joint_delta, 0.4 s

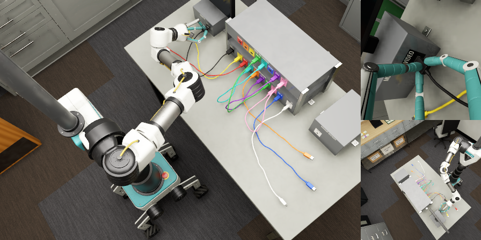R joints 77 -15 -117 69 26 -73 -70, 690 266 50, 81 1 -58, -58 -1 -81, 8, tips 0 -3 194, 14 5 198, -13 4 198. Torso joints 396. Base. Camera 144 -611 1428, 11 38 -92, 79 -60 -15

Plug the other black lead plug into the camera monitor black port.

R502508497499494519491501t500507498i474488489m526488488 B500500500
